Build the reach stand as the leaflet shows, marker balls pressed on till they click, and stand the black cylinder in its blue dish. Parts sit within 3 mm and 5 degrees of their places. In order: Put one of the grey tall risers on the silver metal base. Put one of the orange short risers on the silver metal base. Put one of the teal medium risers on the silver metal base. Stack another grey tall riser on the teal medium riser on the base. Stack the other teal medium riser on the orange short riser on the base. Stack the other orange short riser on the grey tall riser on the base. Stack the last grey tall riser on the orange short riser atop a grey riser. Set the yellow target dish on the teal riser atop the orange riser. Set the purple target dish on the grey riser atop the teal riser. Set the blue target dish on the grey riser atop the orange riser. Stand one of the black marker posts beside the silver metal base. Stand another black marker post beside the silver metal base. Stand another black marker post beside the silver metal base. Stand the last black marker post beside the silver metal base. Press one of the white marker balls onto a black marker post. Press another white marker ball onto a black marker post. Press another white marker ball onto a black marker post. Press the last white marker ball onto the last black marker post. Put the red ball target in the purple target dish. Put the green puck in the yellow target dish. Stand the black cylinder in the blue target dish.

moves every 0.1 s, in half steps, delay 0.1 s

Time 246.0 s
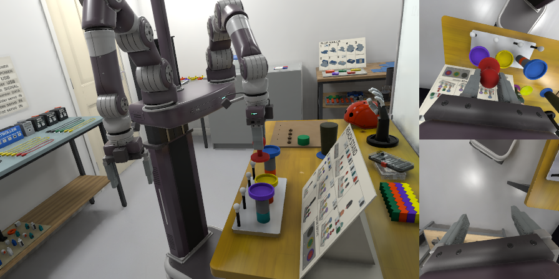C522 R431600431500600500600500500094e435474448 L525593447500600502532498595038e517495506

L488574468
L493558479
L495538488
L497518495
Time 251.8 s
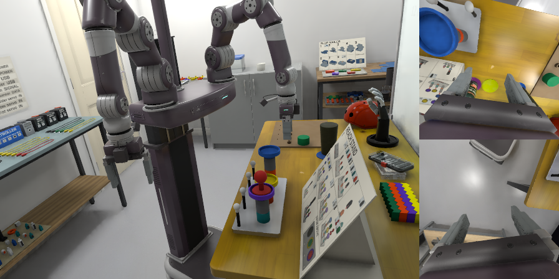C522 R431600431500600500600500500094e435474448 L564613515499600500532501595073e547490533

L550536597
L550534597
L551534595
L551536595503500497500
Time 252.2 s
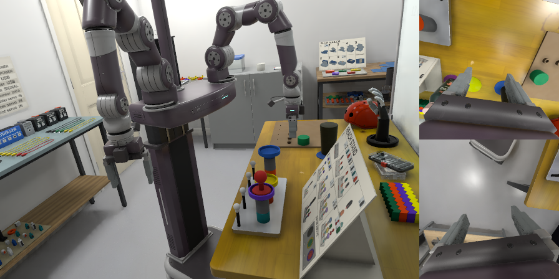C522 R431600431500600500600500500094e435474448 L575621536499600499532501595073e559496545

L550536597
L550534597
L551534595
L551534595
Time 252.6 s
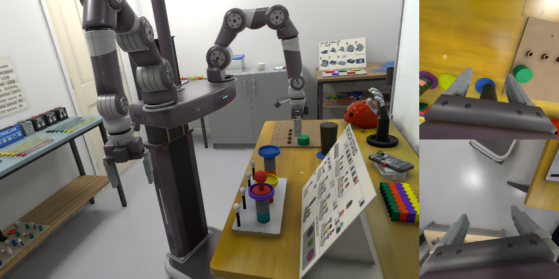C522 R431599431500600500600500500094e435474448 L586629556499600500532501595073e569504560

L547534594
L542532582
L534530565
L521524543
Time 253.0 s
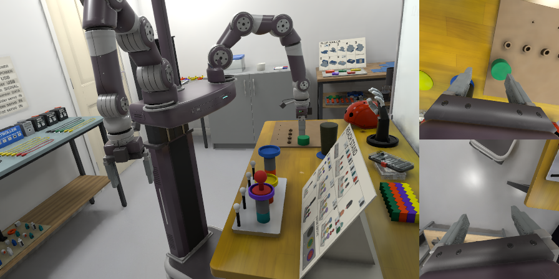C522 R431599431500600500600500500094e435474448 L596637575499600499532501595073e574513574

L510518524
L505510512
hold
hold
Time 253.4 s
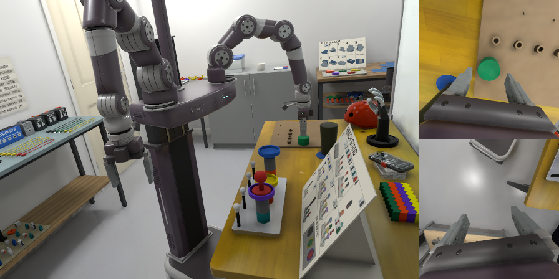C522 R431599431500600500600500500094e435474448 L599641581500600500532500595073e576518579

hold
hold
L498498499
L499500498
